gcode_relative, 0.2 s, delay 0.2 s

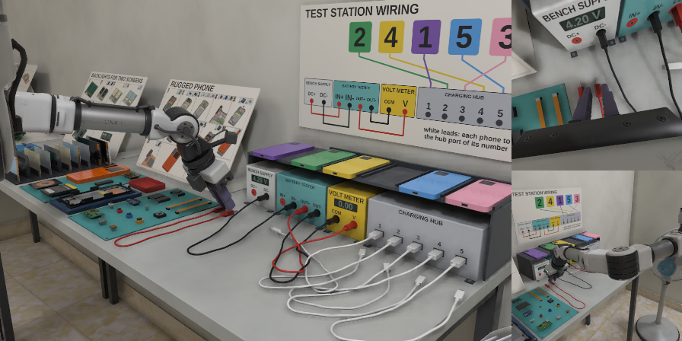R 869 99 33, 47 -17 -87, -35 -94 0, 18. Camera -11 -479 407, 84 47 -27, 49 -87 -1

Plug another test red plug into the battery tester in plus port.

G91 G1 X0.1 Y0.0 Z-3.4
